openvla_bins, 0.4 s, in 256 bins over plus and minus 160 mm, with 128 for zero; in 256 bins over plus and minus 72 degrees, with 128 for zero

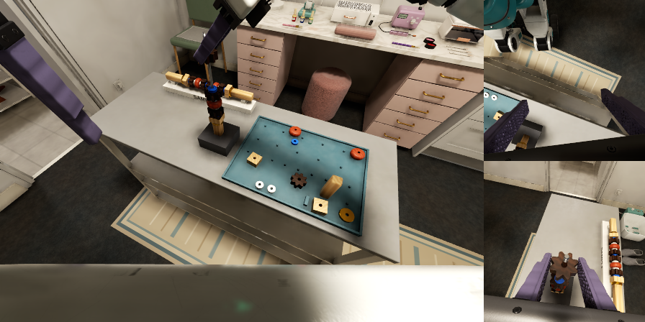R -82 -254 414, -63 23 74, 35 -77 53, 46. L -269 -32 233, 0 57 82, -99 8 -6, 128. Camera 1258, 0 -57 -82

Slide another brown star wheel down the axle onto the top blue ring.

128 155 167 128 128 128 71 128 128 128 128 128 128 255
